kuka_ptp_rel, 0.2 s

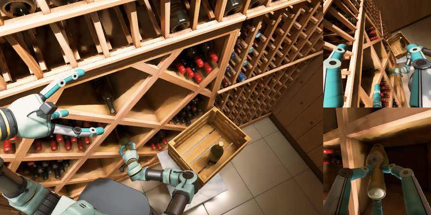R joints 62 12 -107 106 15 -66 95, 477 141 369, 62 59 -52, 29 45 85, 22, tips 0 -19 144, 17 11 145, -16 9 145. L joints 170 19 -84 67 161 -121 164, 294 49 1169, 76 -32 -57, -47 -87 -14, 142, tips 0 82 147, 71 -41 147, -71 -41 147. Torso joints 209. Camera 109 -243 1613, 48 20 -85, 36 -93 -1

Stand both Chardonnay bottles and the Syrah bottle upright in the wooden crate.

R: PTP_REL {A1 5.99, A2 -0.97, A3 2.14, A4 2.71, A5 16.83, A6 -4.14, A7 -0.09}
R: GRIP(7.5)
